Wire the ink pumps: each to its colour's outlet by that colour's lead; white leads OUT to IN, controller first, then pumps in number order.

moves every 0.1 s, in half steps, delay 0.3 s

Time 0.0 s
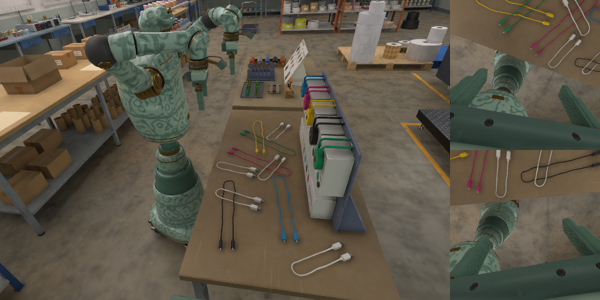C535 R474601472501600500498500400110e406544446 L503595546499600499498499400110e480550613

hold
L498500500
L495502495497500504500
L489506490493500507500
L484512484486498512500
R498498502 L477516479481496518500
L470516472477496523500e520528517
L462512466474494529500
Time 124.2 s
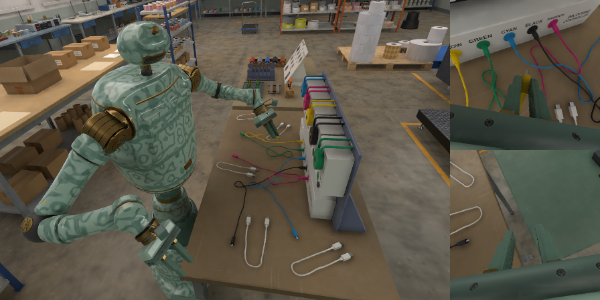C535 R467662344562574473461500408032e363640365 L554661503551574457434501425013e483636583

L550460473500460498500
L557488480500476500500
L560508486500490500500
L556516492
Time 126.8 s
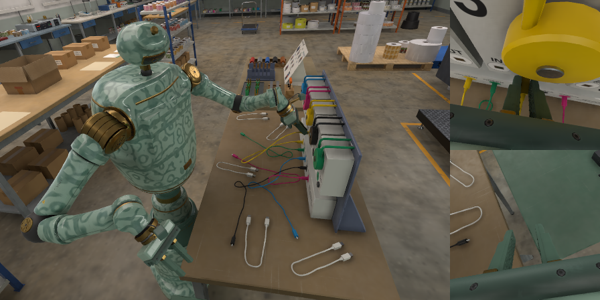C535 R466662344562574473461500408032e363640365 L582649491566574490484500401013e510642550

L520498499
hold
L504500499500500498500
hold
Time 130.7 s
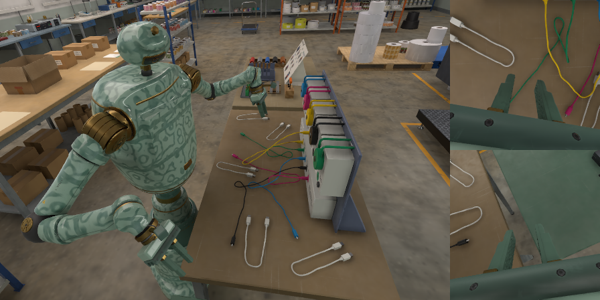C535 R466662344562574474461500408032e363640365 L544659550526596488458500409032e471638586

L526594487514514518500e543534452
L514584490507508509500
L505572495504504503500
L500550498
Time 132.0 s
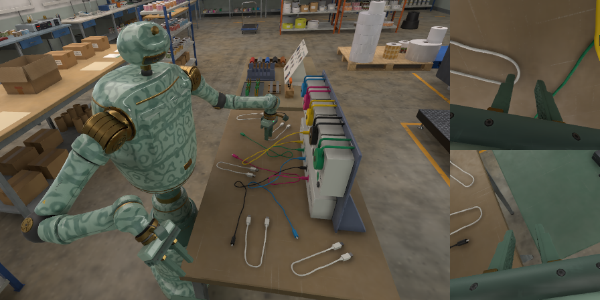C535 R467662344562574473461500408032e363640365 L552695551500600500443500418032e483646574

L511506508
L505502505
hold
hold
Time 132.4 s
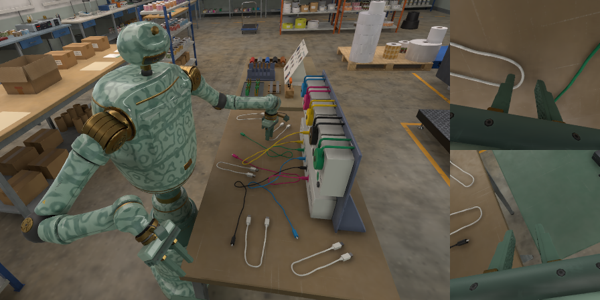C535 R467662344562574473461500408032e363640365 L554696553500600500443500418032e484647573

L500500500498498502500
hold
L500500500500500500500
hold
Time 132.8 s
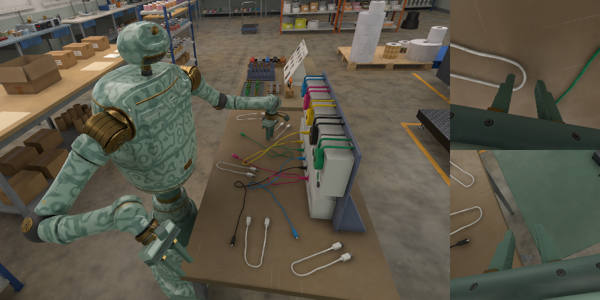C535 R467662344562574473461500408032e363640365 L554696553500600500443500418032e484647573

hold
hold
L500504500
L498508500
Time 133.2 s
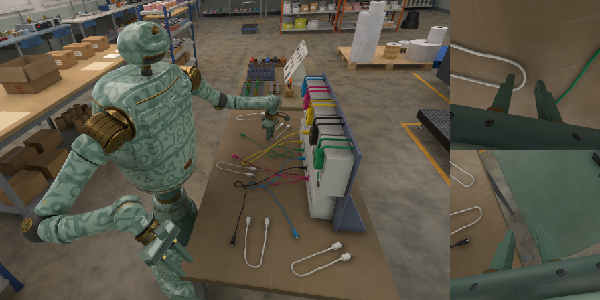C535 R467662344562574473461500408032e363640365 L554696553500600500444500417032e484647573

L498510500
L498510500
L500510500e497510492
L500510500
L500508500
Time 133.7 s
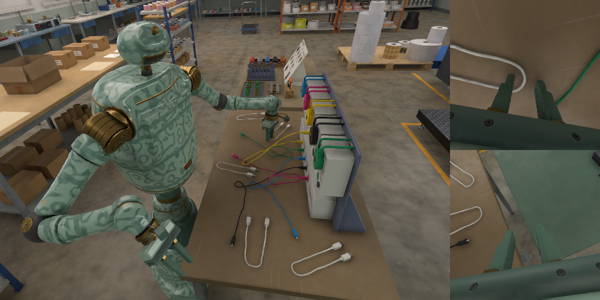C535 R467662344562574473461500408032e363640365 L554698553500600500444500417032e484647572

L500508500
L500500500
hold
hold
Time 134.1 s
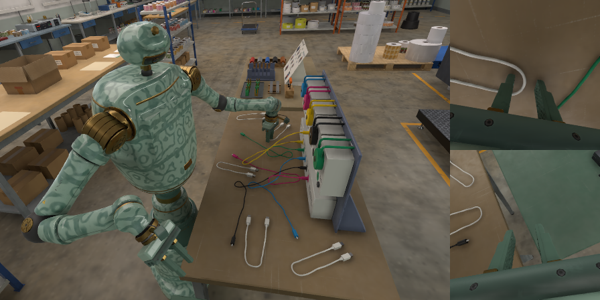C535 R466662344562574474461500408032e363640365 L554699553500600500444500417032e484649571

hold
hold
hold
L500498500500500500468
hold
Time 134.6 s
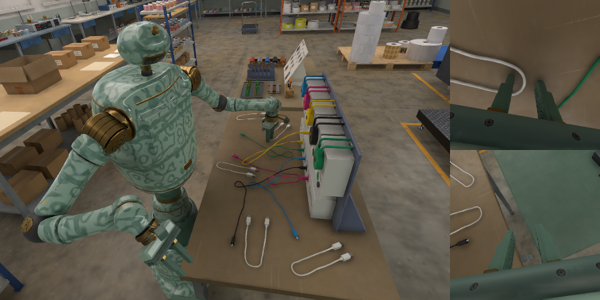C535 R466662344562574473461500408032e363640365 L554699553500600500444500417032e484649571

hold
hold
hold
hold
L504490503498500498500
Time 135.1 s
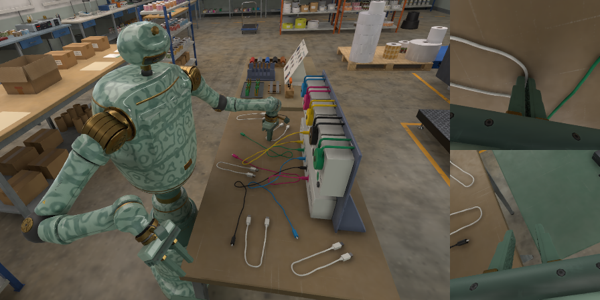C535 R467662344562574473461500408032e363640365 L554699553500600500444500417003e484648571

L509478509
L518458519497500495500
L526440530495500493500
L535428537493500491500
L542424548491498489500e518468519
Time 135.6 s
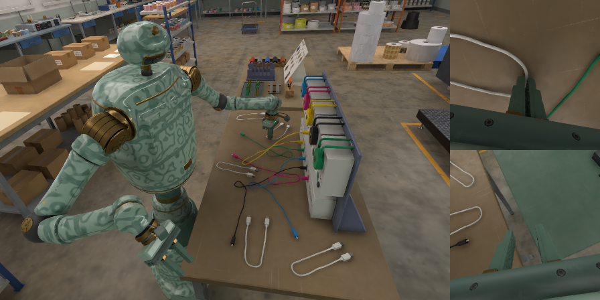C535 R467662344562574473461500408032e363640365 L555696554501600499443500418003e484648572

L554424562491498489500e529466512
L564424574493500489500e542460506
L573424583493500489500e555450500
L575426587495500489500e564444491
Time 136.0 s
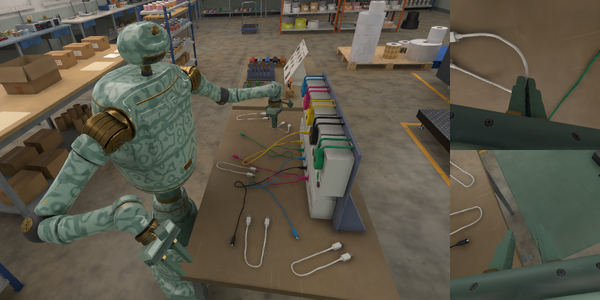C535 R467662344562574474461500408032e363640365 L563681563508599494444499417003e487641577

L575424587495500489500
L571418581495500489500
L554412558494500487500
L535404535494502487500
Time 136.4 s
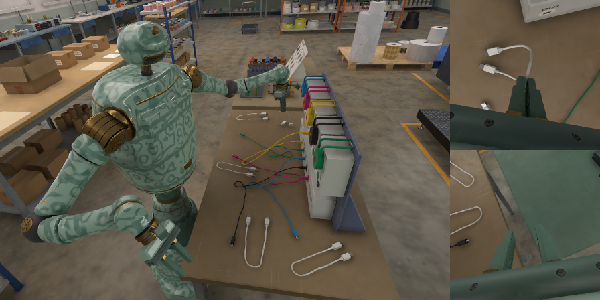C535 R467662344562574473461500408032e363640365 L578665581515598488444499417003e498631576

L518408515494508487500
L506418501493518489500
L495448489497536495500
L486476482498554500500
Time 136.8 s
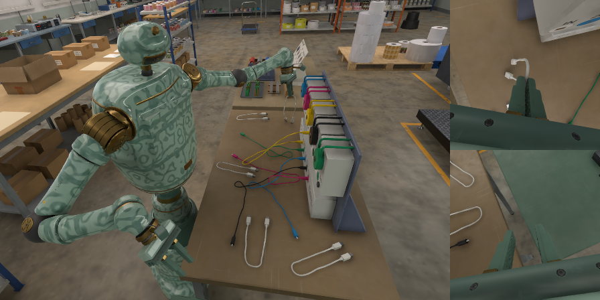C535 R467662344562574473461500408032e363640365 L587647592523596483443499418003e510616573

L479496475502568502500
L475506474504574503500
L473510474504576503500
L473512476504574503500e507496491
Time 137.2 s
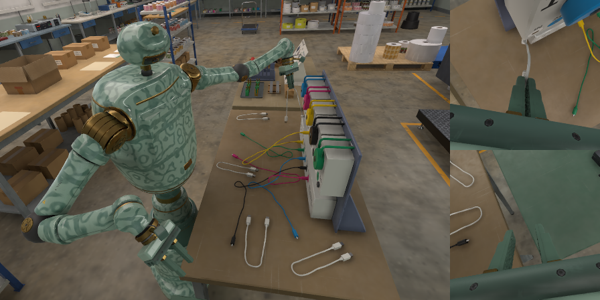C535 R467662344562574473461500408032e363640365 L586638589520595474421500439003e513609572

L473516480506570501500e495506505
L469524488506562501500e479512521
L458540496506542501500e453526546
L445550506506522499500e430536565
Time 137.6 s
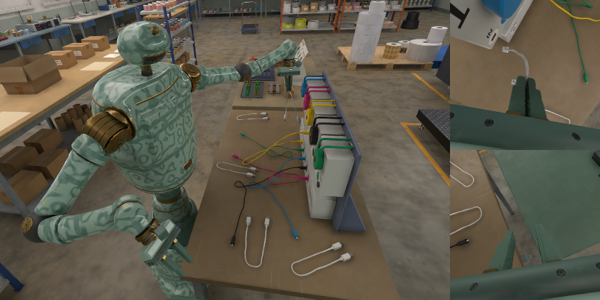C535 R467662344562574473461500408032e363640365 L580641584504596473401500488003e515607569

L436544513506508499500e418528569
L433528515504502499500e421516562
L432520513504498501500e427522546
L425518514504498501500e429534534
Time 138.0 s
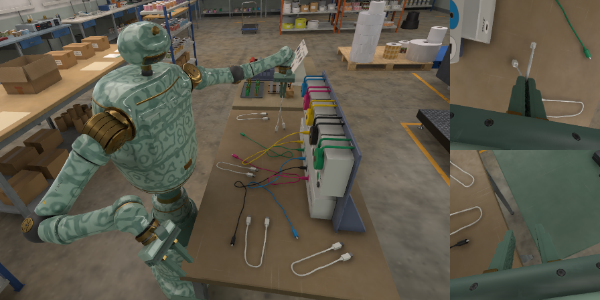C535 R467662344562574474461500408032e363640365 L571649583497598479401500517003e507613578

L419516517504498501500e423540528
L412518520504496501500e415536526
L406524521506496501500e405528527
L408536521506498501500e404528519
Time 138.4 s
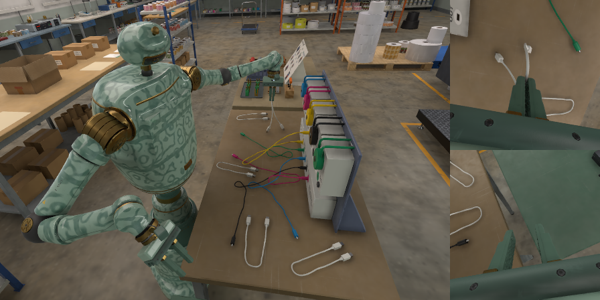C535 R467662344562574474461500408032e363640365 L557654585497598483402500518003e491618588

L414550520506498499500e410534508
L421560517506498499500
L425566514506498499500
L432568513506498501500
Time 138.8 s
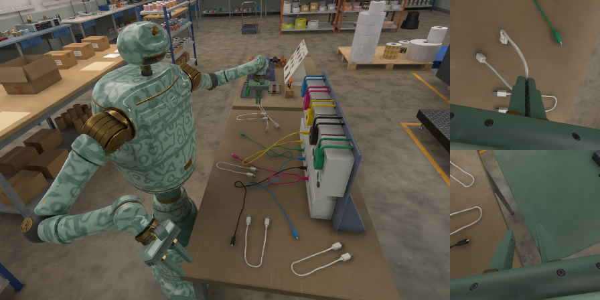C535 R466662344562574474461500408032e363640365 L538660589498599486402500518003e472626593

L438566511506500501500e437546473
L442562510506500501500e441538474
L444560508
L445558506502500500500
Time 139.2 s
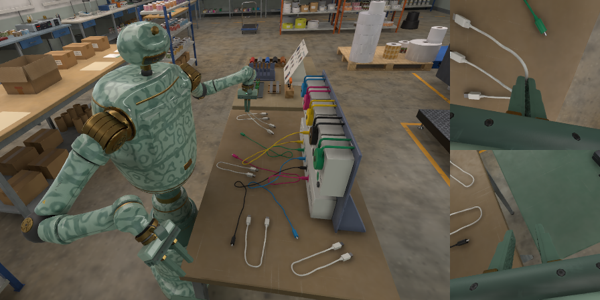C535 R466662344562574474461500408032e363640365 L524674592499600491401500516003e456637589

L446558509504500499500
L448556509e459548444
L451554505e467542447
L461542505502500500500e475528460
